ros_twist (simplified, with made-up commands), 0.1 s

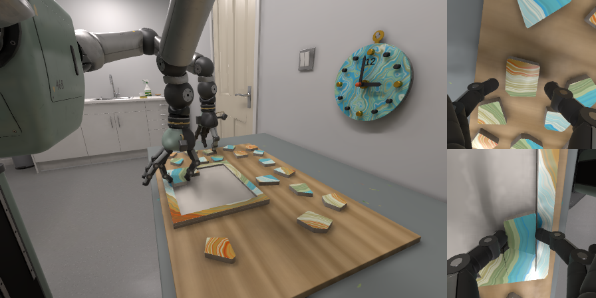R 335 49 47, -10 -1 -99, -99 -3 10, 33, tips 0 -27 145, 23 91 137, 0 24 147, -23 91 137. L 507 290 49, -1 0 -100, 22 -98 0, 56, tips 0 38 145, 23 -99 132, 0 -36 147, -23 -99 132. Base. Camera 268 -501 305, 34 89 -31, 93 -36 -2

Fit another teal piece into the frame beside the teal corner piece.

right_twist: {linear: {x: 0.000, y: 0.002, z: -0.005}, angular: {x: 0.00, y: 0.00, z: 0.00}}
right_gripper: {position: 0.018}
right_thumb: {thumb_x: 0.000, thumb_y: -0.021, thumb_z: 0.003}
right_index: {index_x: 0.000, index_y: 0.000, index_z: 0.000}
right_middle: {middle_x: 0.000, middle_y: 0.027, middle_z: 0.010}
right_ring: {ring_x: 0.000, ring_y: 0.000, ring_z: 0.000}
left_twist: {linear: {x: 0.000, y: -0.001, z: -0.035}, angular: {x: 0.00, y: 0.00, z: 0.00}}
left_gripper: {position: 0.051}
left_thumb: {thumb_x: 0.000, thumb_y: -0.036, thumb_z: 0.000}
left_index: {index_x: 0.000, index_y: 0.000, index_z: 0.000}
left_middle: {middle_x: 0.000, middle_y: 0.027, middle_z: 0.000}
left_ring: {ring_x: 0.000, ring_y: 0.000, ring_z: 0.000}
cmd_vel: {linear: {x: 0.000, y: 0.000}, angular: {z: 0.00}}
